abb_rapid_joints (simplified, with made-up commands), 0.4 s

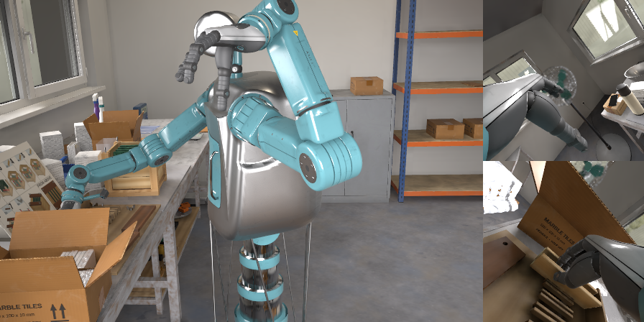R joints 54 16 -53 59 85 -53 -58, 561 -30 62, 6 22 -97, 27 94 23, 4, tips 15 37 124, 24 56 126, 6 57 125. L joints -49 75 133 127 67 -115 37, 215 563 571, 40 32 -86, -57 -64 -51, 96, tips 15 12 123, 21 -106 124, 4 -106 125. Torso joints 348. Base. Camera 309 1302 666, -19 -94 -27, -98 21 -3
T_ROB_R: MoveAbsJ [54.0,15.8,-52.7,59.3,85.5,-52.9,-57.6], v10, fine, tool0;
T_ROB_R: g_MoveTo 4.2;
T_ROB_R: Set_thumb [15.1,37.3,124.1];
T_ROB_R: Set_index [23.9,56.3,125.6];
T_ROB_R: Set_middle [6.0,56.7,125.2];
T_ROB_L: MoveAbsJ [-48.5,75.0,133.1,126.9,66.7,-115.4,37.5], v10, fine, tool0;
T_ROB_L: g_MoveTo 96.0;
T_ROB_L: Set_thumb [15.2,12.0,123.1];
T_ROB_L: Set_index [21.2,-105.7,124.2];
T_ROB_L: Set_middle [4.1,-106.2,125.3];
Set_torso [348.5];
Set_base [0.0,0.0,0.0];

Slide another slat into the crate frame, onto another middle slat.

T_ROB_R: MoveAbsJ [61.6,16.5,-59.7,63.6,78.5,-59.7,-42.7], v80, fine, tool0;
T_ROB_R: g_MoveTo 0.0;
T_ROB_R: Set_thumb [16.9,49.8,119.7];
T_ROB_R: Set_index [22.6,49.5,123.4];
T_ROB_R: Set_middle [5.5,50.8,122.4];
T_ROB_L: MoveAbsJ [-48.5,74.8,133.0,127.2,66.8,-115.4,37.6], v10, fine, tool0;
T_ROB_L: Set_thumb [15.1,11.9,123.1];
Set_torso [349.5];
Set_base [-0.1,0.0,0.0];
